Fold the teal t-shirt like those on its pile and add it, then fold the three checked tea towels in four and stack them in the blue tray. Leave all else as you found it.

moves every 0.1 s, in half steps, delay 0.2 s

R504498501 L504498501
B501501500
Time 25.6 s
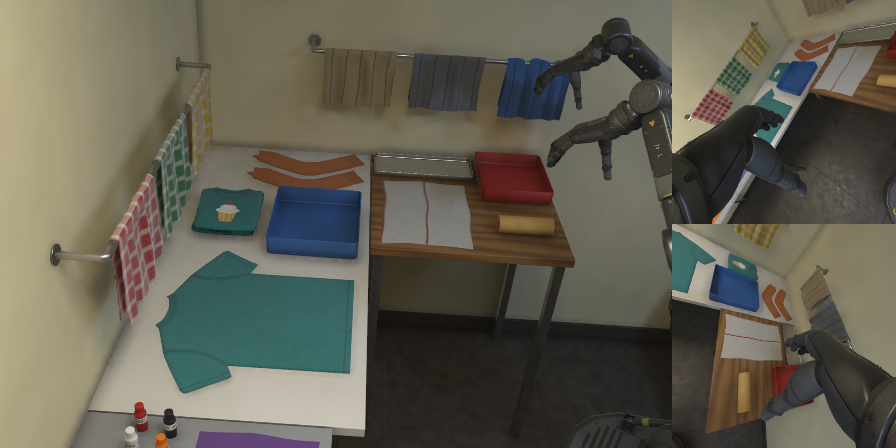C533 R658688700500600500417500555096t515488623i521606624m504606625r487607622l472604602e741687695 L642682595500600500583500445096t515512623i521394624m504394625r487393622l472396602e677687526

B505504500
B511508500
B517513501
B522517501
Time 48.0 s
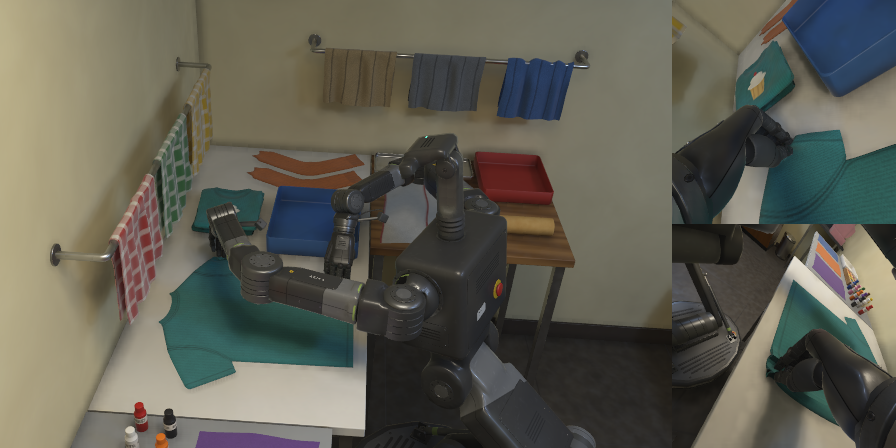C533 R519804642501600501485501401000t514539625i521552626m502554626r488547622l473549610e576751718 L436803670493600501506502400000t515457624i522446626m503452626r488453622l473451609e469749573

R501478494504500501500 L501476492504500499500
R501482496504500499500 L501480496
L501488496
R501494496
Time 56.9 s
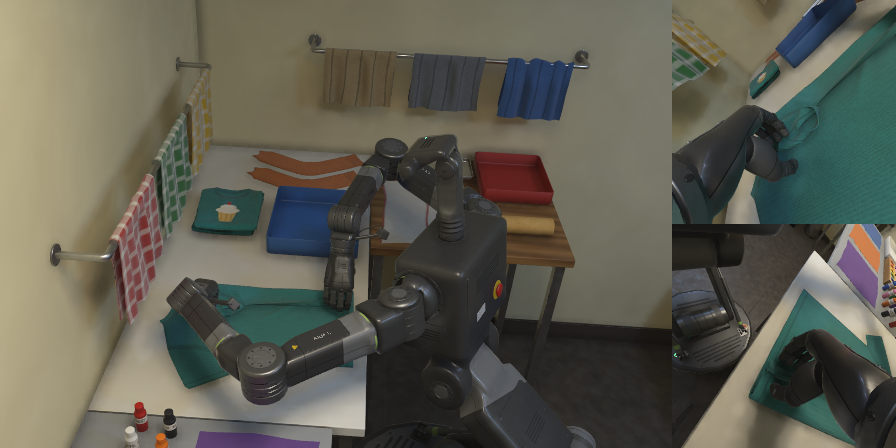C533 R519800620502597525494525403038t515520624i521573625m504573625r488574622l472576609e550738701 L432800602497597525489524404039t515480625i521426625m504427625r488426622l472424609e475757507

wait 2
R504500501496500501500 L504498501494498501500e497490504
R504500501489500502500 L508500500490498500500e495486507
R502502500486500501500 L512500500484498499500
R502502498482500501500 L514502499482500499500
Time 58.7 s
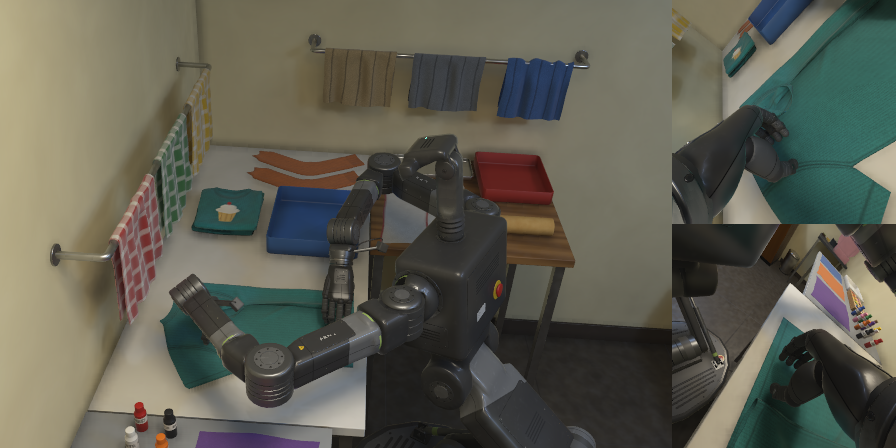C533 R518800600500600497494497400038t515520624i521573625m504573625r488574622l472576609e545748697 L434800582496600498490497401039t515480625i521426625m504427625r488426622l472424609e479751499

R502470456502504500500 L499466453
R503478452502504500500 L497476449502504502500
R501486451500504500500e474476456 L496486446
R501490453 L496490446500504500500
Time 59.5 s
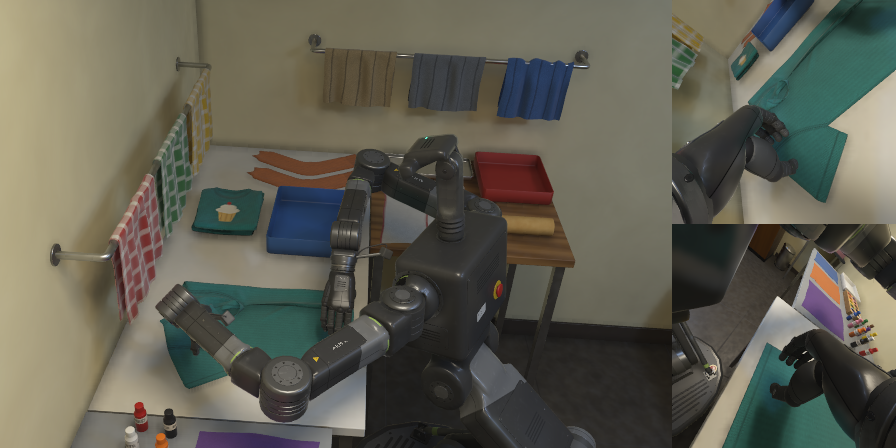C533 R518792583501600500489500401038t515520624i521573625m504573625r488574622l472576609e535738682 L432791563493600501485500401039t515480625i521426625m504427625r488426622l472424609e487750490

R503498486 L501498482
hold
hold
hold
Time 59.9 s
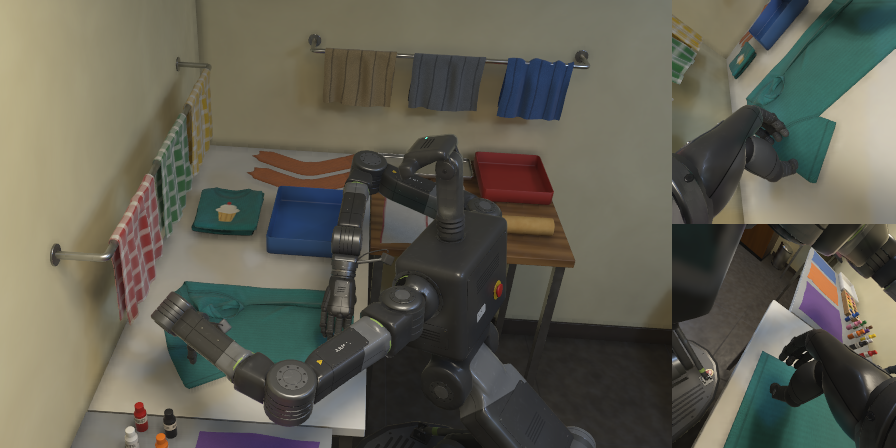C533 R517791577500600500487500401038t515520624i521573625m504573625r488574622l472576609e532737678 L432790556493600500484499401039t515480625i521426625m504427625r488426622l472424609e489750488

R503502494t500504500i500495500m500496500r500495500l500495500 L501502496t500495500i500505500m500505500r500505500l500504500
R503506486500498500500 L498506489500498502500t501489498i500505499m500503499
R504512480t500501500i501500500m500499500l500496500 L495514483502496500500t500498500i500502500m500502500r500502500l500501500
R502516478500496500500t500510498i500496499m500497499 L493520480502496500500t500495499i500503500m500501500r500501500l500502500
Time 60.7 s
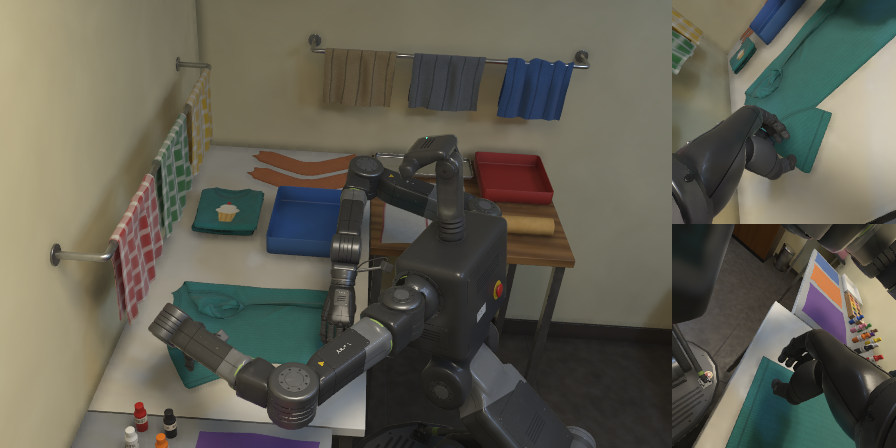C533 R517795572500600500489500401025t515528623i521568625m504569625r488569622l472571609e530739673 L430795552493600501486500401024t516470623i521433625m504431625r488430622l472428609e491750486

R503528496m500502501e495552493 L499528496
R502526498m500503501e497542493 L500524498500498500500
R504522501i500502500e499536496 L500522498500498500500
R502516500e501532496 L500514500
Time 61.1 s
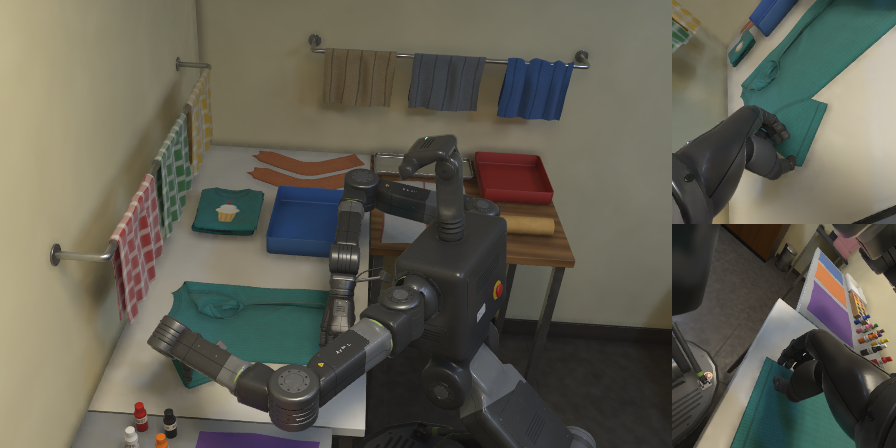C533 R517801570501600500490500401022t515530624i521567625m504568625r488569622l472571609e529748672 L429801550494600501489500401029t515474624i521431625m504431625r488431622l472429609e491751486

R502508500e501520496 L502508500
hold
hold
Rt500503500i500497500m500497500r500497500l500497500 L502502500498500498500t501497500i500501500m500503500r500503500l501503500
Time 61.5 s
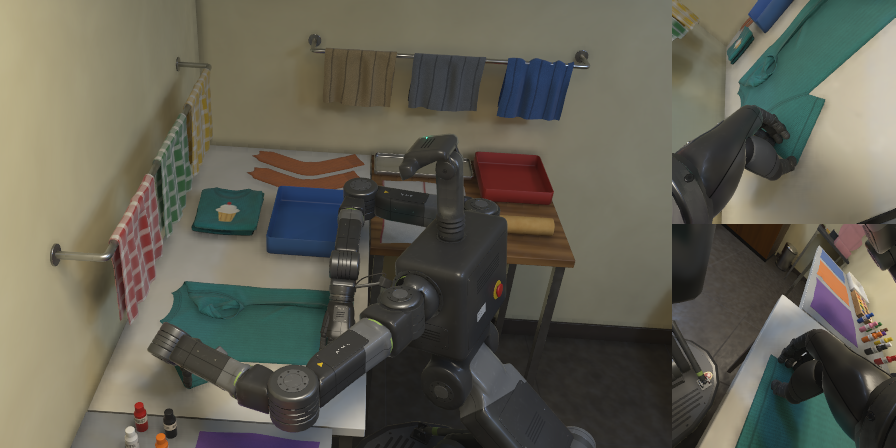C533 R517804570500600500490500401028t515525625i521569625m504569625r488569622l472571609e529754672 L429805550494600501490500400029t515475624i521432625m504431625r488431622l472429609e491751486

Rt500506500i500495500m500495500r500494500l500495500 Lt501495500i500504500m500505500r500505500l501506500
R502504500i500495500m500495500l500495500 Lm500505500r500505500
Rt500505500i500495500m500495500r500494500l500495500 Lt500495500m500505500r500505500l500505500
Rt500505500i500495500m500495500r500494500l500495500 Lt500496500i500503500m500505500r500505500l500505500
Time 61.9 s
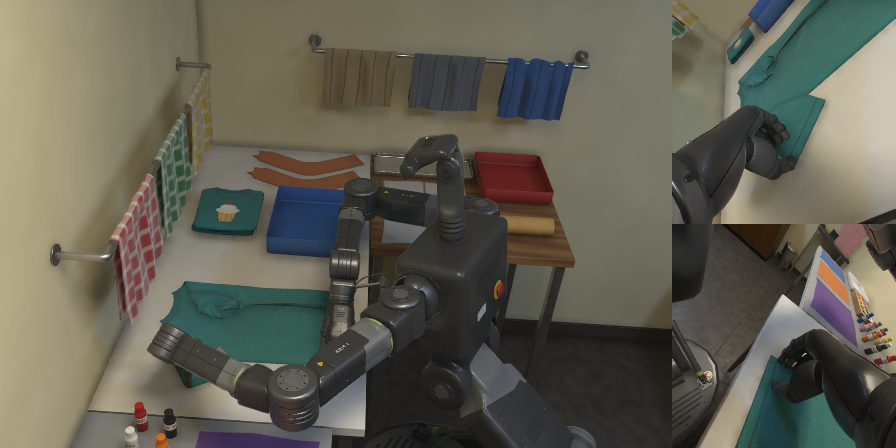C533 R517805570500600500490500401026t515526625i521567625m504567625r488568622l472570609e529754671 L429805550495600501490500400027t515474624i521432625m504432625r488432622l472430609e491751486

Rt500505500i500495500m500495500r500494500l500495500 Lt500496500i500503500m500505500r500505500l500506500
Rt500506500i500494500m500495500r500494500l500495500 Lt500496500i500503501m500505500r500505500l500506500
Rt500506500i500494500m500495500r500494500l500495500 Lt500496500i501503501m500505500r500505500l500506500
Rt500506500i500494500m500495500r500494500l500495500 Lt500496500i501504500m500505500r500505500l500506500
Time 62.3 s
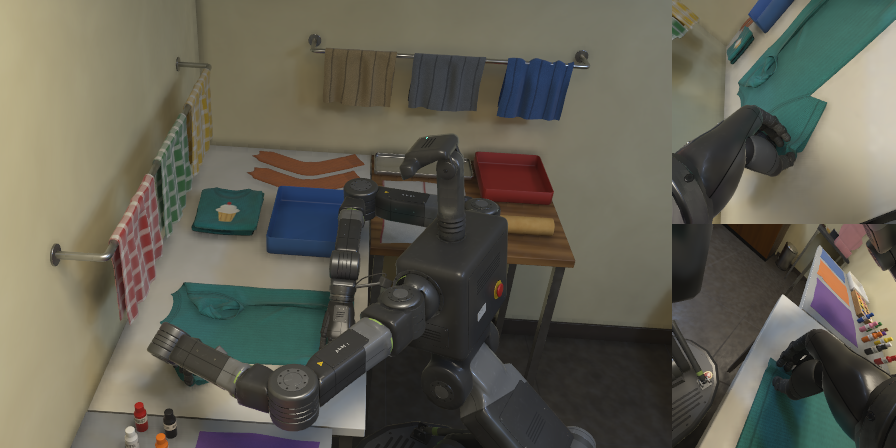C533 R517805570500600500490500401015t515531625i521561626m504561625r488560622l472563609e529754671 L429805550495600501490500400017t515469624i521436625m504438625r488438622l473437610e491751486

Rt500506500i500494500m500495500r500494499l501495500 Lt500496500i500506500m500506500r500505500l500506500
Rt500507499i500494499m500494499r500494499l501495500 Lt500495500i500506500m500506500r500505500l500506500
Rt501508500i500493499m500494500r500495500l500495500 Lt500495500i500505500m500506500r500505500l500505500
Rt501504499m500495500l500495500 Lt500495500i500506500m500506500r500505500
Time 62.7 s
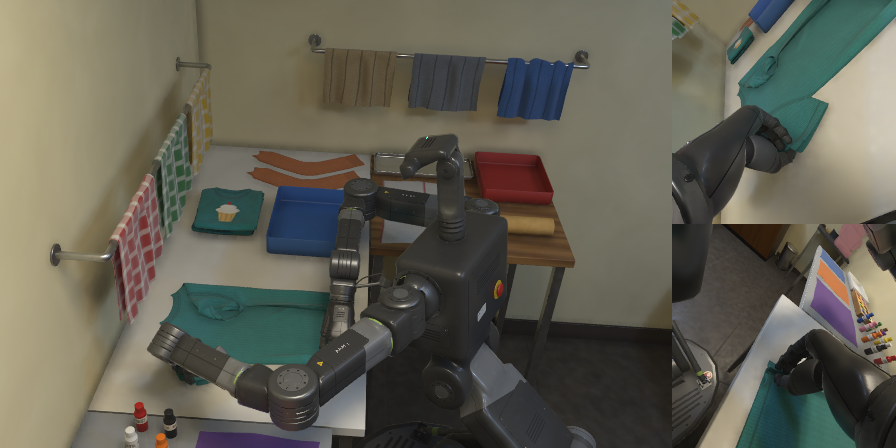C533 R517804570500600500490500401002t514537625i521554626m504554626r488552622l472557609e529754671 L429805550495600501490500400006t515464624i521442625m504444626r488445622l472446610e491751486

Rt501505498i500497499m500499499r500498500l500495500 Lt500494500i500506500m500506500r500505500
Rt502522492i499489496m500495497 Lt500493499i500507499m500505499
Rt505537483i498481492m501491495 Lt500494499i500504499m500503499
R502504502t507546474i497475487m501488493 Lt502479492i499512495m501507496
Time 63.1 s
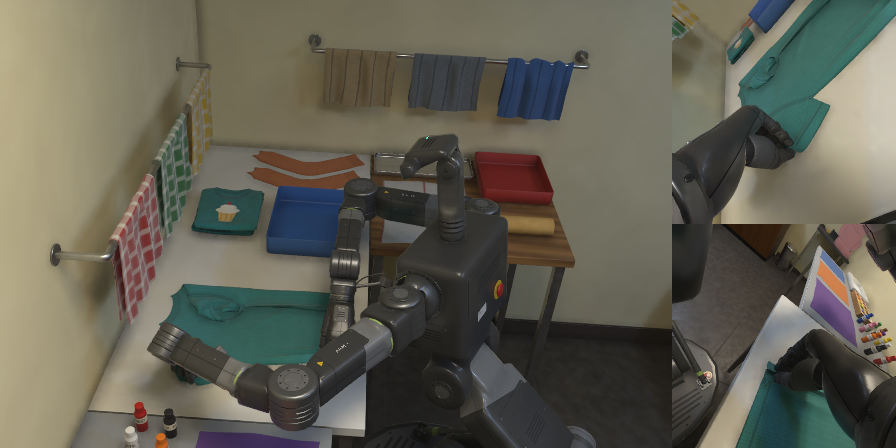C533 R517804570500600500490500401000t514537626i521551626m504550626r487547622l472551609e529754671 L429804550495600501490500400000t515462626i521447626m504450627r488451622l472450610e491751486

Lt504464482i498519491m501511493
Lt506455473i497526487m502514492
Li497526487
hold
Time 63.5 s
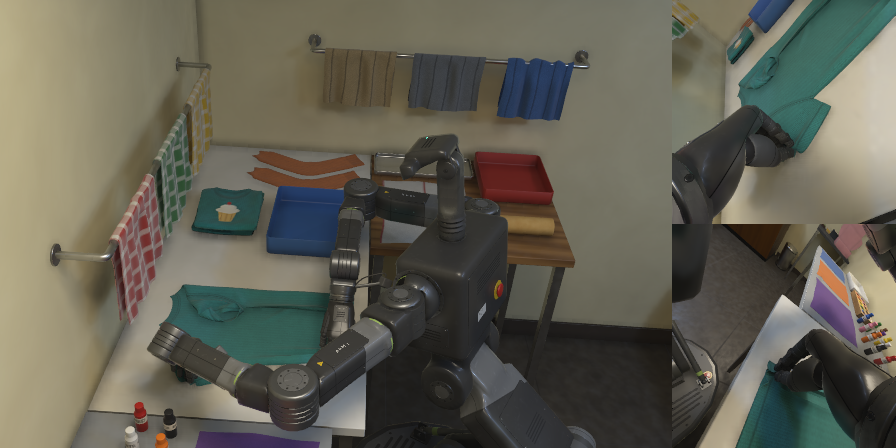C533 R517804570500600500490500401000t515540625i522551626m507550626r487547622l472549609e529754671 L429804550495600501490500400000t515460626i522447626m505451626r488453622l472451610e491751486

Lt506458475
hold
hold
hold
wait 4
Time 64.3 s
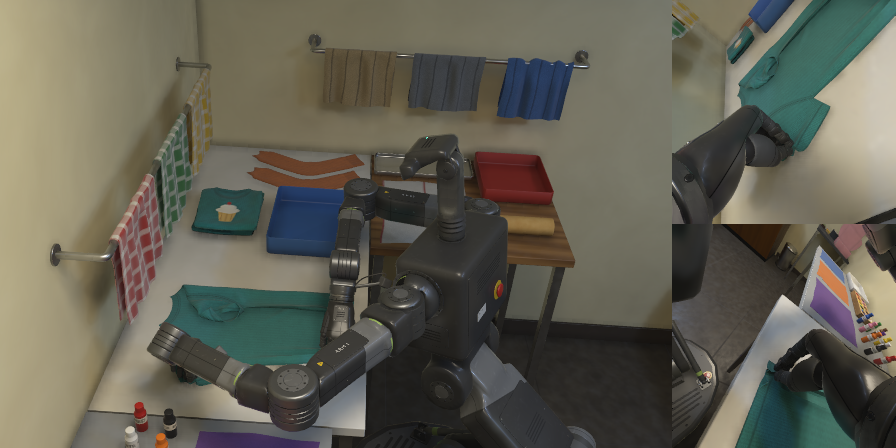C533 R517804570500600500490500401000t515540625i522551626m508551625r487547622l472549609e529754671 L429804550495600501490500400000t515457625i521447626m503453625r488453622l472451610e491751486

hold
R503498505 L503496505498500502500
R503492507498498500500 L502488509496500501500
R502484511496498501500 L504478513495500503500
R504478511496500501500 L505470515493500503500
R506474511496500501500 L505466515493500503500
R504476509496500501500 L503470515494500501500
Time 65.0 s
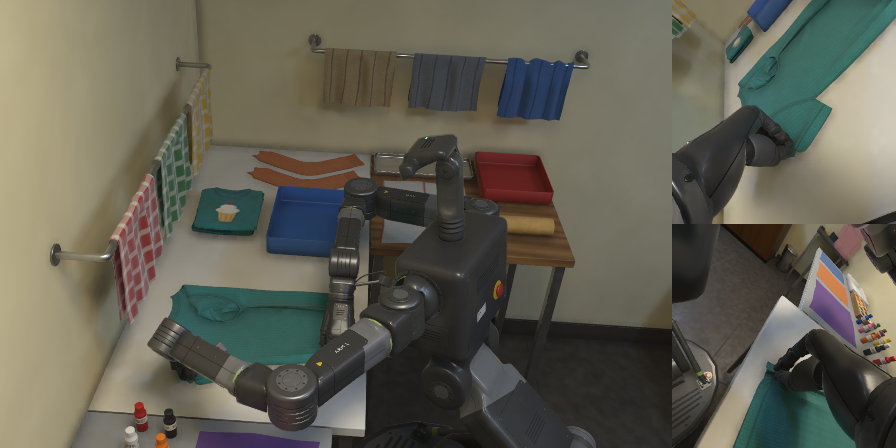C533 R517803571500600499491499400000t515540625i522551626m508551625r487547622l472549609e529755673 L429803551494600499490498400000t515457624i521447627m503453625r488453622l472451610e490751487

R502480509496500499500 L504474513496500501500
R503484507496500499500 L502478511496500501500
L503486507498500502500
hold
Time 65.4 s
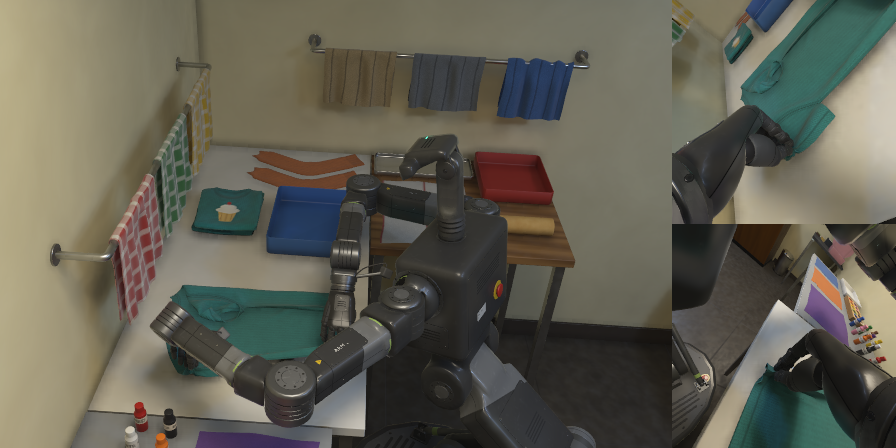C533 R518799572499600496491496401000t515540625i522551626m508551625r487547622l472549609e531754676 L429798553493600495490494401000t515457624i521447627m503453625r488453622l472451610e489750488

R502498500
hold
hold
hold
hold
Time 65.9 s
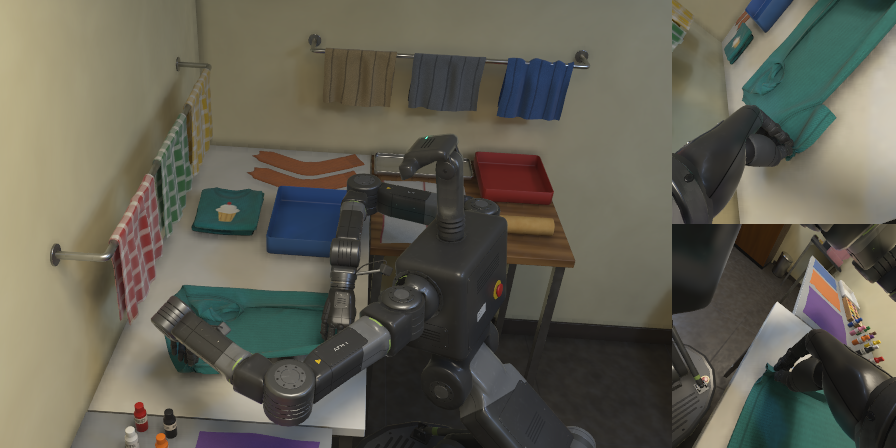C533 R518798573500600495491495401000t515540625i522551626m508551625r487547622l472549609e531754677 L429796554493600494490493401000t515457624i521447627m503453625r488453622l472451610e489750488

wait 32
R503494507 L504486511498500502500
R504488511498500502500 L504474521495500503500
R505482517496500501500 L506464534493500505500e485484514
R504480521494500501500 L506458542491498506500e482484519
R503480525494500499500 L505454548488498508500
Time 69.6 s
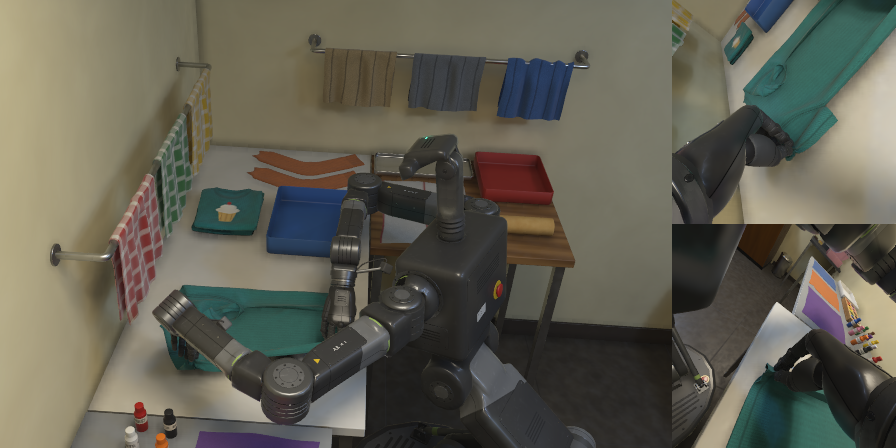C533 R518797574499600494491494401000t515540625i522551626m508551625r487547622l472549609e532753678 L429793557491599492491491401000t515457624i521447627m503453625r488453622l472451610e488750489

R503480525494500501500 L506454552489498506500
R503482525494502501500 L506452554489500506500
R503482525492502500500 L508452554487500504500
R503484525492502500500 L508452554487500504500
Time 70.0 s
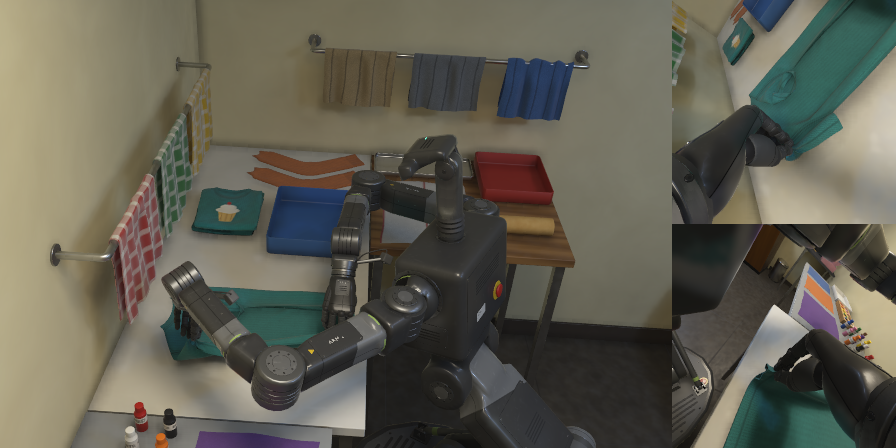C533 R518793579499599490491489401000t515540625i522551626m508551625r487547622l472549609e534754683 L430785566488598484492483402000t515457624i521447627m503453625r488453622l472451610e483747494

R503484527490500500500 L506454554487498504500
R505486527490500500500 L505460558487498504500
R503490527490502500500e527512531 L507470562487498504500
R503496527490502500500e527514529 L508486567483498503500
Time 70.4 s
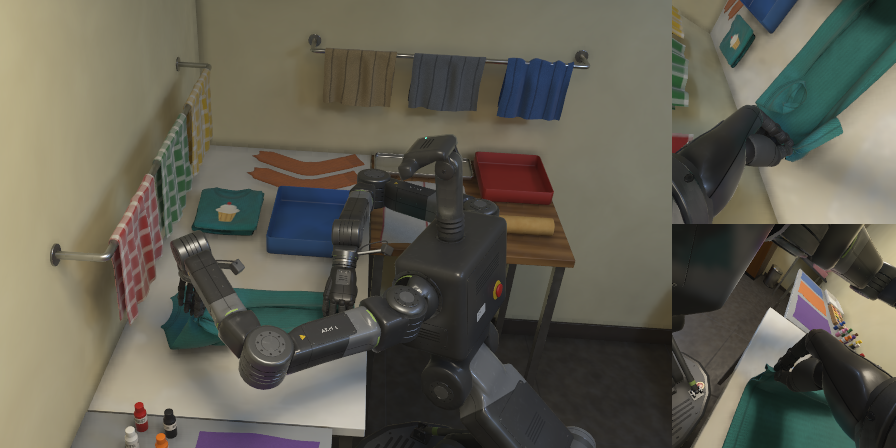C533 R518790584499599483490483402000t515540625i522551626m508551625r487547622l472549609e538756689 L430776576485596475494474404000t515457624i521447627m503453625r488453622l472451610e477743504

R503502527490502500500 L508502567482498501500
R503510525490502500500 L506516568482498501500
R502512523490502500500 L506524566482498501500
R502514521492502500500 L506528564482498501500e482488574
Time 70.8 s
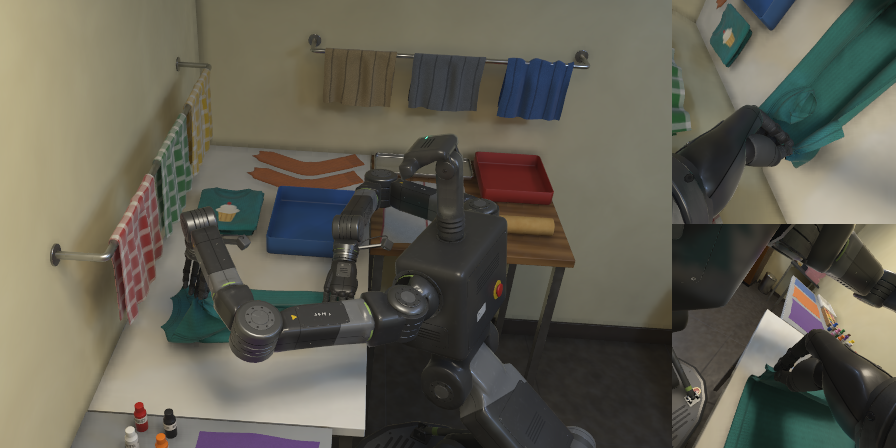C533 R518790589498597476488476404000t515540625i522551626m508551625r487547622l472549609e544759696 L431774589485592464495463407000t515456624i521447627m503453625r488453622l472451610e471739517

R505514519492502500500 L507532562482498501500e483494578
R505516517492500500500 L505534560484496501500e488496575
R503516517492500500500 L505540558484496501500e490508577
R501516514494500501500 L504538554486498501500e492508576
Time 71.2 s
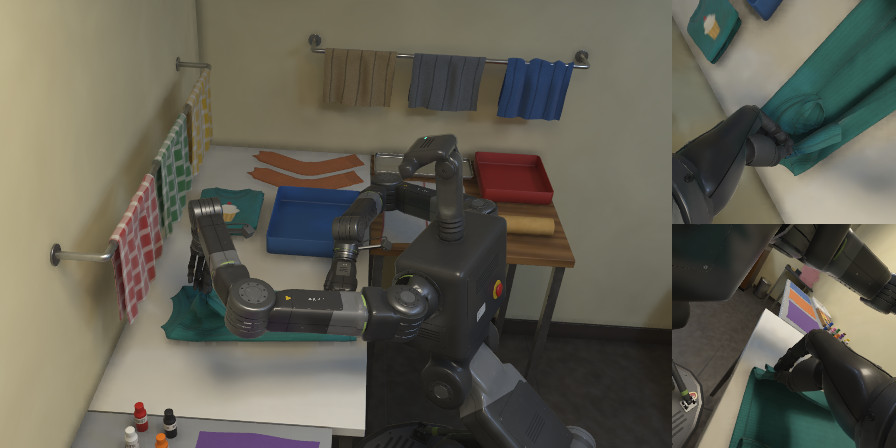C533 R518792592498596471487471405000t515540625i522551626m508551625r487547622l472549609e549765700 L432779600485588454496453412000t515456624i521447627m503453625r488453622l472451610e467737532

R502518513494500501500 L506544552486498499500
R502518513494500501500 L506544552486498499500m503511493
R501516514494500501500 L506540552486498499500
R504516511494500499500 L505534548486498499500
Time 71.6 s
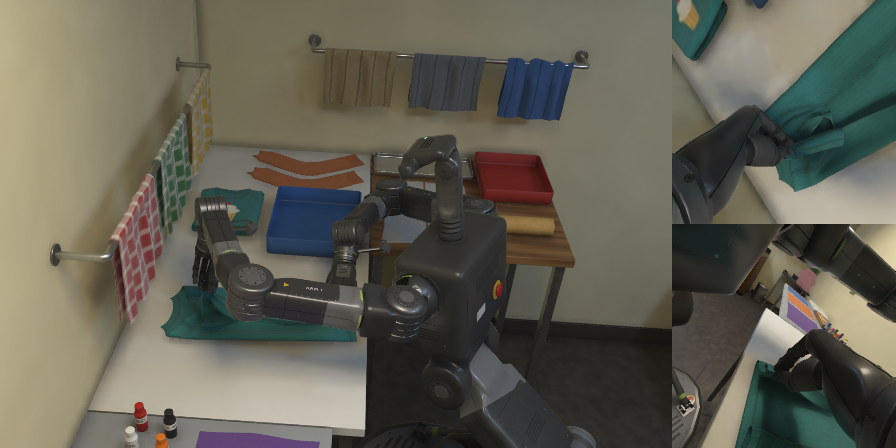C533 R518797595498594466487466407000t515540625i522551626m508551625r487547622l472549609e554771703 L432789612487581443498443418000t515456624i521447627m503453625r488453622l472451610e465739547

R504514511494500499500 L506530544488498500500
R502512509496500501500 L506524536490498500500
R503510507 L505520527494500501500
L501510516496500501500
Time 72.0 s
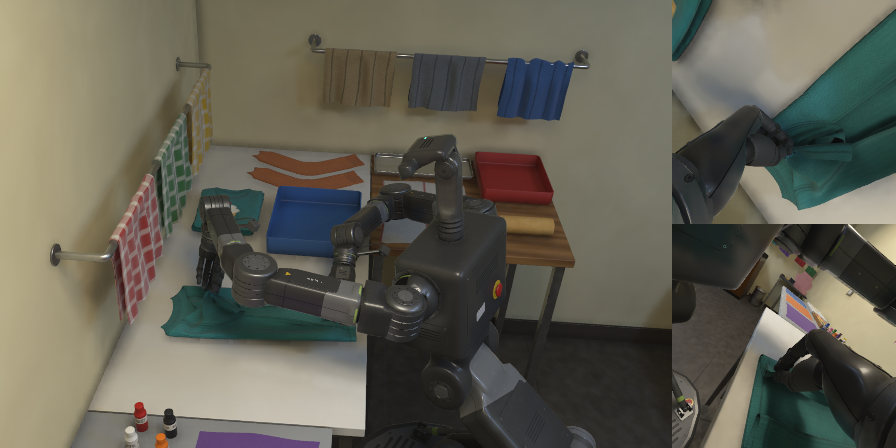C533 R518800597498593462487462408000t515540625i522551626m508551625r487547622l472549609e558775704 L433795620489576436499436423000t515456624i521447627m503453625r488453622l472451610e466742562

Rm497488494
L502498500
hold
R502498498498500500500
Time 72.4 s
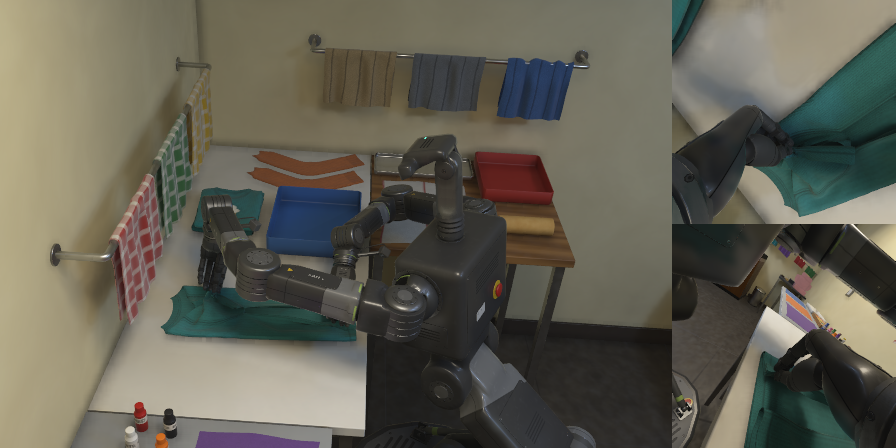C533 R518801598498592462487462409000t515540625i522550626m508551625r487547622l472549609e559776705 L433798624489574433499433426000t515456624i521447627m503453625r488453622l472451610e467743568

hold
hold
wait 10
R502496502504500501500t506543475i497477488l500501500 L502496502504500501500t506461476
R501494506506500499500t504531484i498486493m496494496r499506501l499506501 L503494507506500499500t504473485i498517492m502503496r499494500l499495500
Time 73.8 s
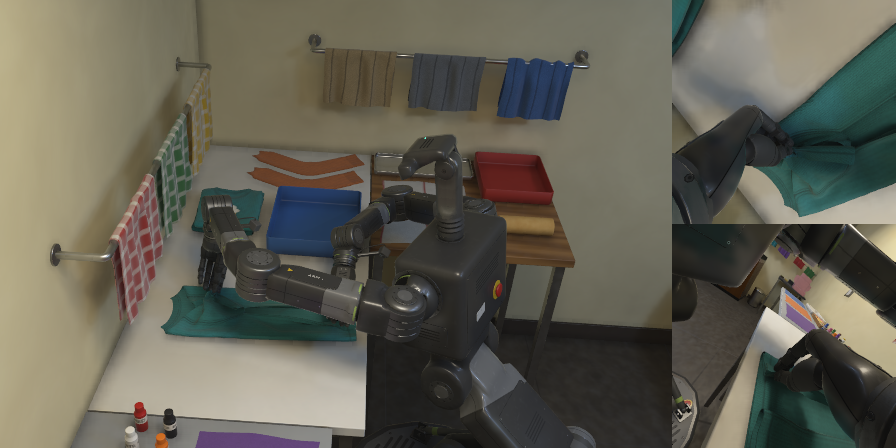C533 R519801598498592461487461409000t515540625i522550626m508551625r487547622l472549609e560777705 L433798624489574434499433426000t515456624i521447627m503453625r488453622l472451610e467743568

R502494509508500500500t501506496i499506500m497506499r500511501l498515501 L503492507508500500500t502498497i499499498m500488501r499487501l498484501
R502494509508500500500t500486499i500517500m498515500r499519500l499521501 L503492507508500500500t501518500i501486499m500477502r499479500l499477500
R503496507512500500500t500482500i497518500m499514500r500514500l501515499 L503492507510500500500t502521501i503483500m500480501r500483500l501483500
R503496507514500501500t500479501i497516499m499515500r501508499 L503494507513500498500t501523501i502485499m501486499r501489499l502492499
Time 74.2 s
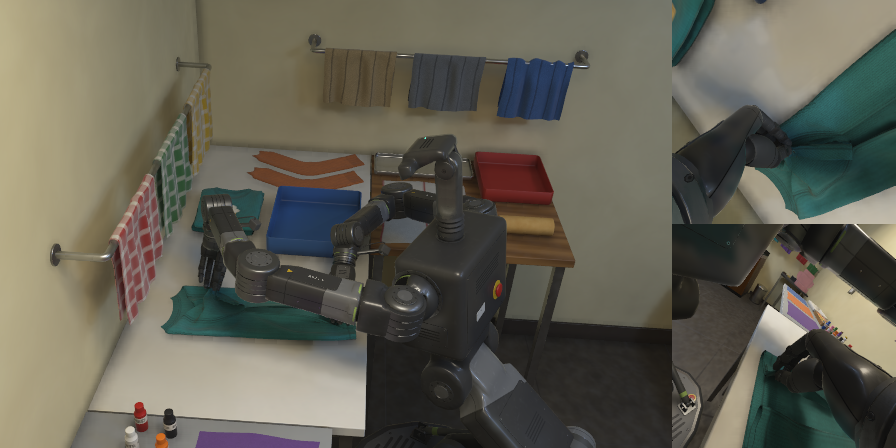C533 R519801599498594465487465407000t515542624i524554626m505554625r487554622l471558610e559775705 L433798626489577437499436423000t514456623i519443626m503447625r487445622l471442610e467743568

R501498504514500499500t500491500i499507499m499507500r501507500l501504499 L501496504514500499500t500509500i501494499m501496498l502498499
R501498504514500499500t500498500i500501500 L502496502514500499500i500501499
R501498504514500499500t500502500r500504500e487468495 L501494504516500501500t499498500m500501500l500499500
R503498505514500501500 L503494505516500501500
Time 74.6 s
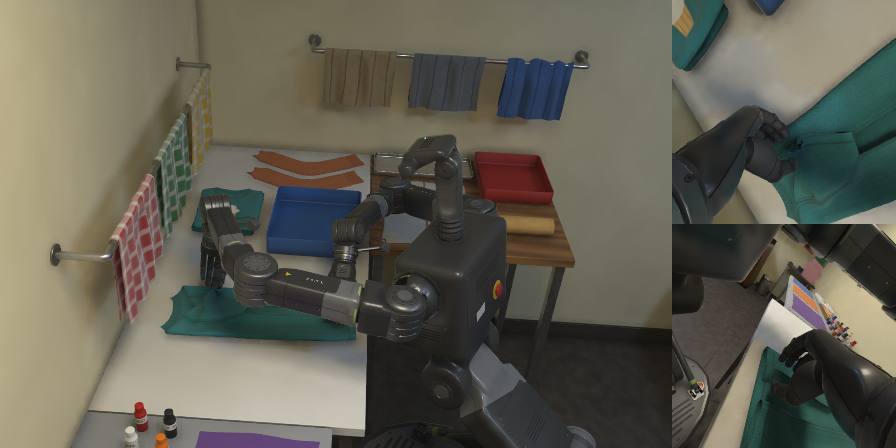C533 R519800601499596473487473404033t515523624i521571625m504570625r488567622l472570609e557770705 L434797627490582444498443418033t516478624i521429625m504430625r488431621l473429609e466744564

R503498505514500501500m500499500 L504496503514500499500
R504500503514500499500 L504500503514500499500
R501500504516500499500 L501500504518500499500
R501502504518500499500 L501500504525500499500
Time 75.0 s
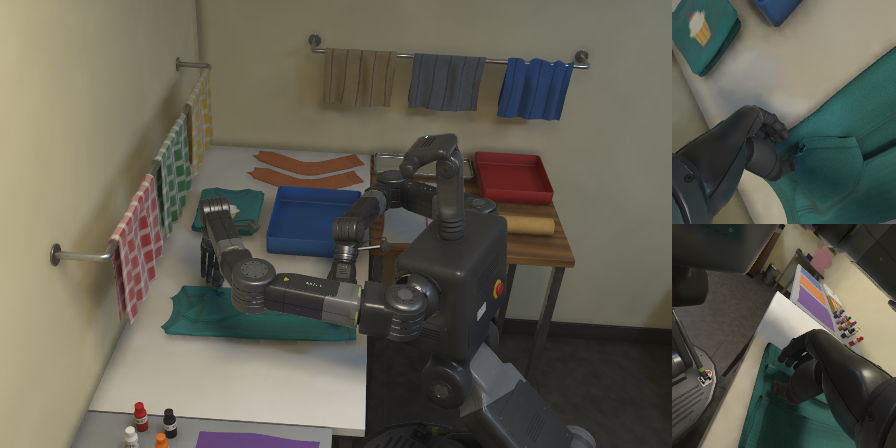C533 R519801602499599483487483402030t515524624i521569626m504570625r488570622l472572609e554765704 L434797628490587453498452412030t515476624i521431625m504431625r488430621l472428609e465744560

R503502507518500499500 L503502505527500497500
R502500509516500499500 L502502509527500499500
R502500511516500499500 L504502511527500499500e498514465
R504500513516500499500 L502500513527500499500
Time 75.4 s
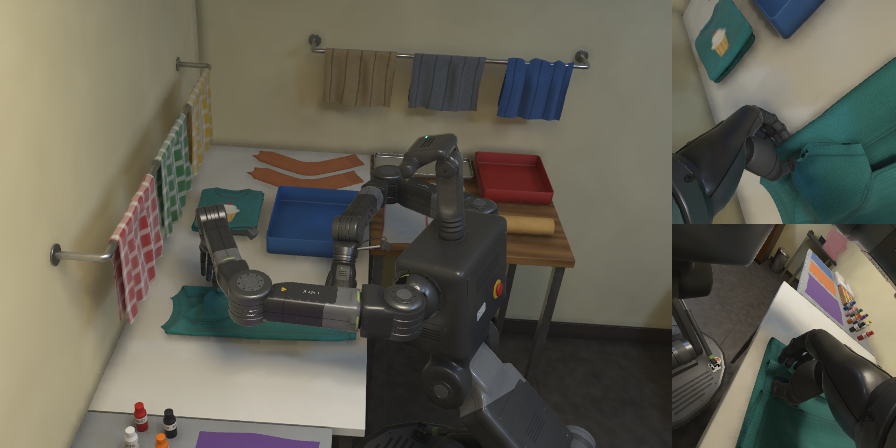C533 R519801604500600495487495401030t515524624i521569626m504569625r488570622l472572609e550760702 L434798630491594468497467406030t515476624i521431625m504431625r488430621l472428609e464747553

R505500517516500499500 L504498513527500499500
R504498521512500500500 L503500515527500499500
R503498525510500500500 L503498515527500499500
R503496527510502500500 L505498515525498499500
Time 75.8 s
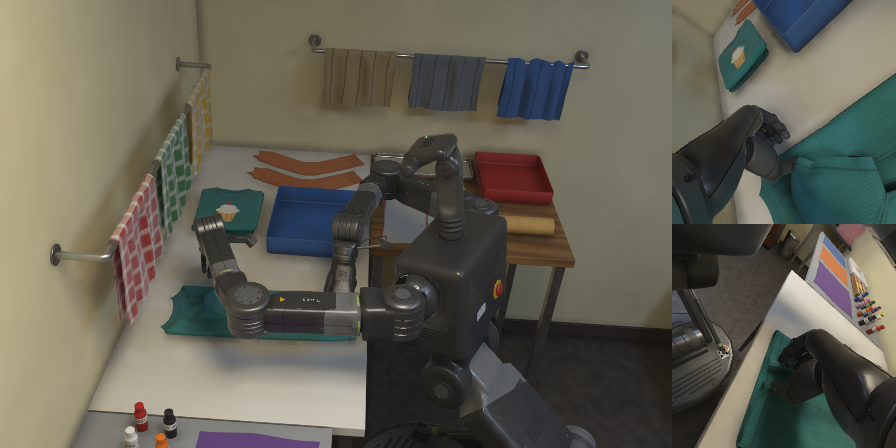C533 R519802607501600506487506401030t515524624i521569626m504569625r488570622l472572609e548755700 L434799633492599485497485401030t515476624i521431625m504431625r488430621l472428609e464750546

R501486529506508499500 L509484518518494499500
R497472528500516502500 L513474517510488500500
R493460527495518503500 L519460516506484503500
R491454527493520503500 L522454512502484502500
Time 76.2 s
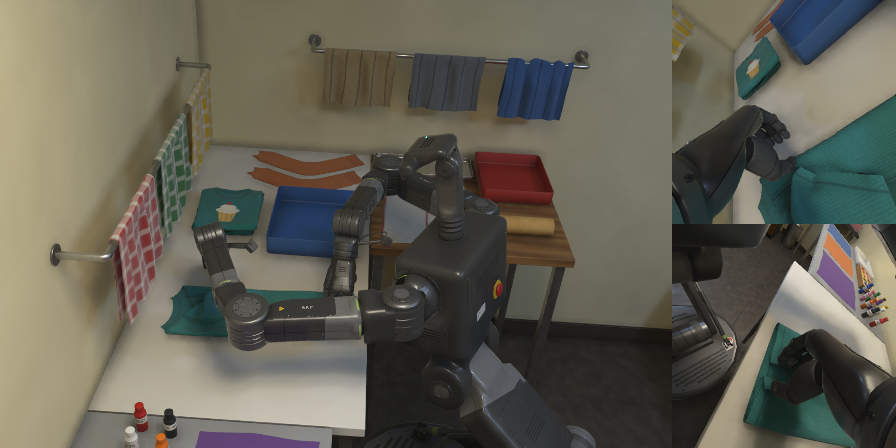C533 R519801612501599511485511402030t515524624i521569626m504569625r488570622l472572609e550752702 L434798636493600499499499400030t515476624i521431625m504431625r488430621l472428609e465754541

R487454528494520501500 L525454509502484502500
R484458532494522501500e530478522 L523460506502484500500e498472498
R483462537494522501500 L524468504502482500500
R482464539496522501500 L524470504500484500500
